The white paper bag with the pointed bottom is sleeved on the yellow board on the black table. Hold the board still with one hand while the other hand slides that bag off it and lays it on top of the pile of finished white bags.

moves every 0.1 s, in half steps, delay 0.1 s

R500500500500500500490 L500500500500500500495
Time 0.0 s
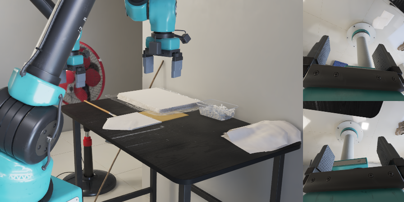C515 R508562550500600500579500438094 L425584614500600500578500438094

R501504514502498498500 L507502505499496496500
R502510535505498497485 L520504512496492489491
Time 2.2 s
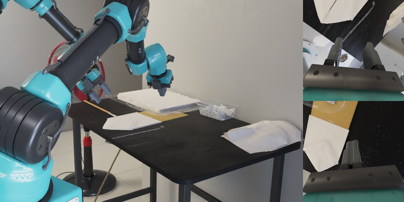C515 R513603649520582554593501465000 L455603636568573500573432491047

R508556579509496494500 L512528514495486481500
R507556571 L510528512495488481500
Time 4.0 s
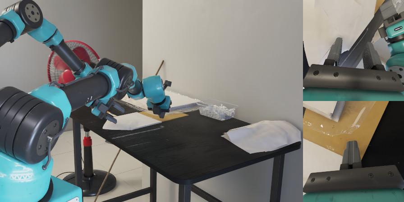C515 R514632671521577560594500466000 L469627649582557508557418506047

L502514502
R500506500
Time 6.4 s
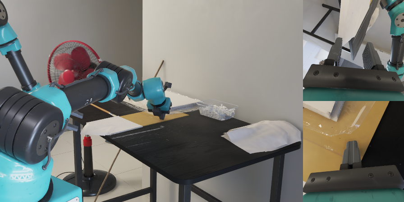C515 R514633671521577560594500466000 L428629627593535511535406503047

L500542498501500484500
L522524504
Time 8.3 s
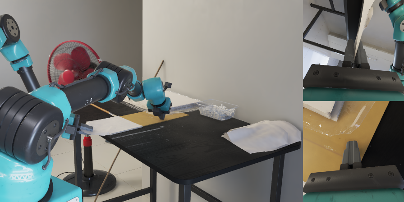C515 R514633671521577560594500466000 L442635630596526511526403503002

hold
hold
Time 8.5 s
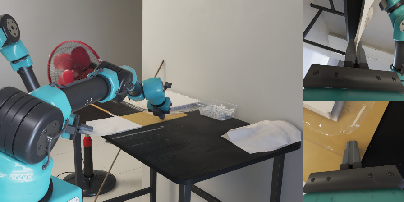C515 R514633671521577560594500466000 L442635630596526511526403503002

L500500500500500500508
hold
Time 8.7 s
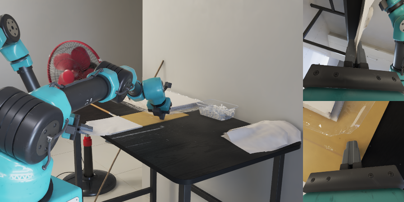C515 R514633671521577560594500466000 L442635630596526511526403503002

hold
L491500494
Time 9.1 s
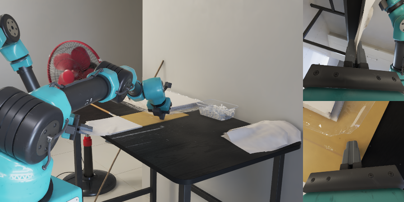C515 R514633671521577560594500466000 L440635629596526511526403503002

L449496460
R500506498500500500500 L447496459
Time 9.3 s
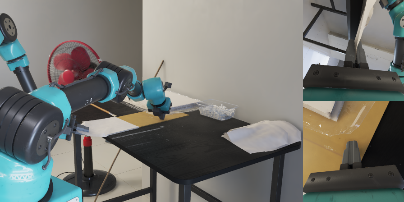C515 R514633671521577560594500466000 L436634625596526511526403503002

L454496465
L468498476
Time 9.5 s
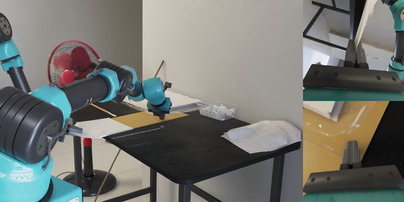C515 R514633671521577560594500466000 L429634620596526511526403503002

L486500489
hold
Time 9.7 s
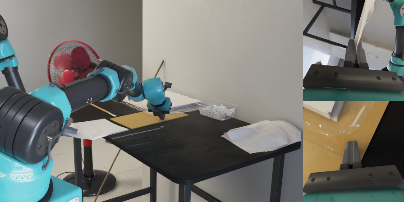C515 R514633671521577560594500466000 L427634618596526511526403503002

hold
R512478488 L502474500500502498500
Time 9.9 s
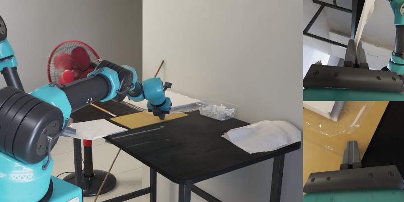C515 R514633671521577560594500466000 L427634618596526511526403503002

R527450475 L504446499
R547434458496504501500 L513422498501502496500
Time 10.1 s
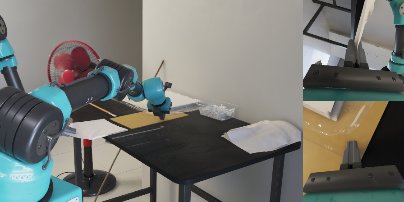C515 R517628669521577560594500466000 L427628618596525510525403502002

R557440444491506504500 L523410498499504494500
R565442437490506508500 L542408494499504494500
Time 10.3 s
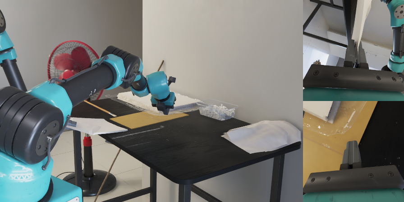C515 R521623665522579558593500464000 L429621618597524510523403502002

R564448433488506508500 L557414490501504492500
R564452429488508508500 L571422489501504492500
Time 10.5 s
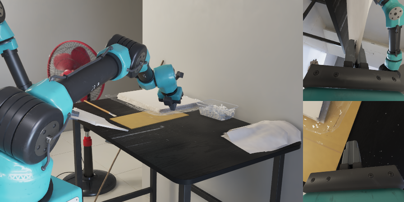C515 R529617658521581554593502462000 L434611617597521508521402502002

R560454428488508508500 L578432488500502492500
R563456422488508508500 L586438488500502492500
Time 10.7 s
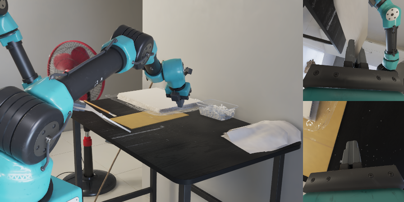C515 R537610648520585549591503459000 L444601616598518507518402501002

R559458424489506506500 L588444488501504494500
R558460421487506506500 L592450485501504494500
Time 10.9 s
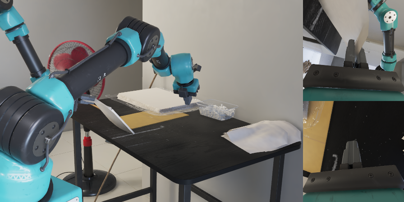C515 R543607642519587546590503457000 L452596615599516506516401501002

R554460419486508508500 L595454483
R554460417488508508500 L597460484501502496500
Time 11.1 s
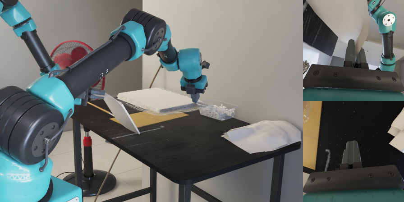C515 R549602633518589541589503454000 L462591613599514504514401501002

R550462416489508506500 L594464485
R549462414488508508500 L597468484500502498500
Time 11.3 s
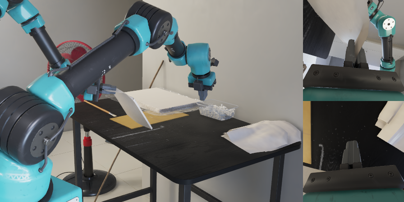C515 R555598624517591537587503452000 L473587612599513504513401500002

R545462413488508508500 L599470484
R543464410488508508500 L599474484500502498500
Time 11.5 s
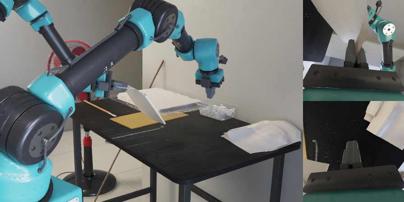C515 R561593614515593533586504449000 L484583610599513503513401500002

R542462408489506506500 L601476484
R538464407489506506500 L601480484500502498500
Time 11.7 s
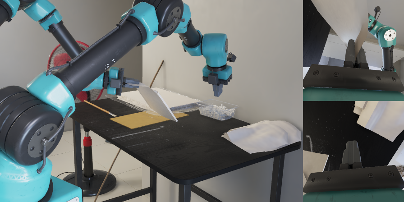C515 R566589604514595528584504446000 L495580609599512502512401500002

R532464404488508508511 L601484482
R531466402488508508500 L603486483498500498500
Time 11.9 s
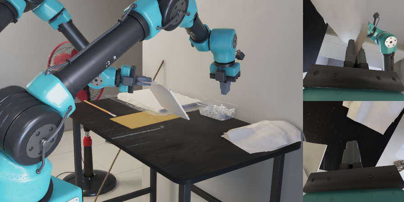C515 R570586594512596524583503444000 L506578607599511501511401500002

R529464402488508508525 L603486483499500496500
R522466402488508508500 L603490485501502496500
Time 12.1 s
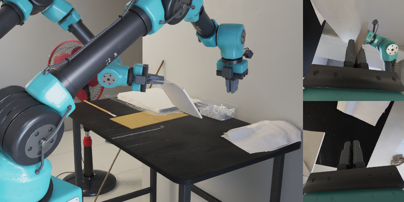C515 R574581580509598518580503441018 L521576605600510501510400500002

R519466400489508506521 L605492485
R513468399489508506500 L603496485
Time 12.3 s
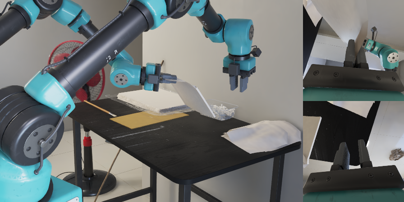C515 R576578572508599515579503439030 L529575604600509500509400500002

R511468398488508508519 L601498482500500500500
R505468399488506508500 L601500484
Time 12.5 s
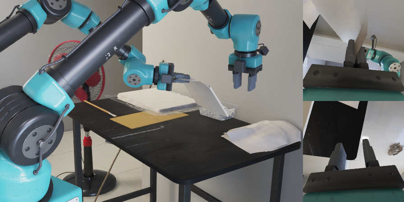C515 R578573558505599510576502436048 L544574601600509500509400500002

R501468396488506508518 L605502485
R497468398488506508500 L603506485
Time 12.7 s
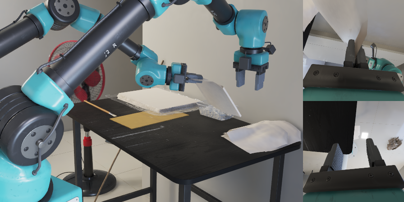C515 R578571549503600506575502434057 L552574600600509499509400500002

R493472397489506506518 L603512485500498502500
R488472400493504503500 L603518485
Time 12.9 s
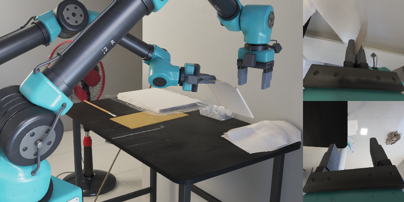C515 R578567538501600502574501433070 L564575598600509499509400500002

R487474406498502502519 L598524486502496500500
R488478424 L584538487502496500500
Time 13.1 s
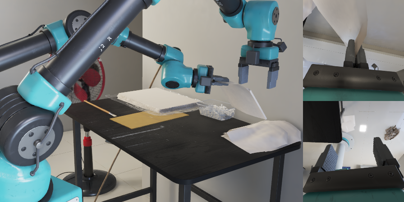C515 R577564527500600500573500432084 L575577597600510500510400500002

R488486443 L569550491499498504500
R491492470 L545564496500498510500
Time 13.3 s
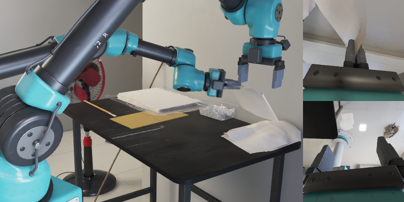C515 R575562519500600500573500431094 L584581595599511500511401500002

L523576498501498514500
L506582501501498518500
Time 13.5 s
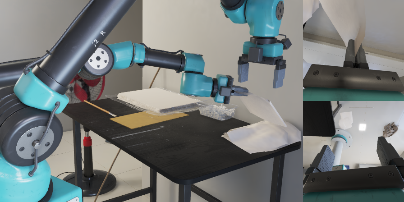C515 R575562517500600500573500431094 L588588594599515500515401500002

L496584499501498518500
L490584498501498518500
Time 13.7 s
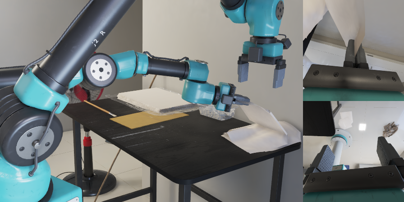C515 R575562517500600500573500431094 L588600594597523501523403500002

L486584497500500520500
L489582496500500520500
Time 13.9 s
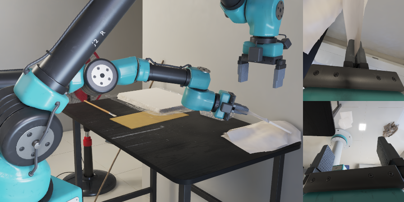C515 R575562517500600500573500431094 L587607594596529501529404500002

L491578496501498518500
L493568495501498514500
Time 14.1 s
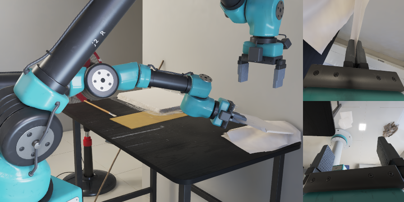C515 R575562517500600500573500431094 L586618593593537501537407500002

L494550497500500512500
L496526499
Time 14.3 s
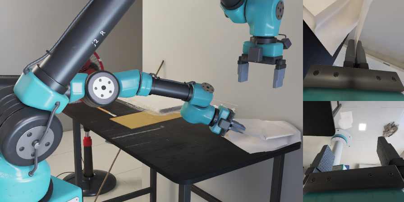C515 R575562517500600500573500431094 L586622593591540501540409500002

L498508500
hold
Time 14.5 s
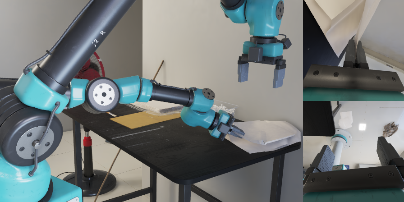C515 R575562517500600500573500431094 L585624593591542501542409500002

L500502500
hold
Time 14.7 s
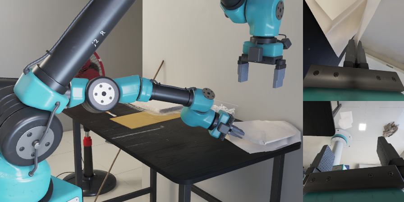C515 R575562517500600500573500431094 L585625593591542501542409500002

hold
L500498500500500500520
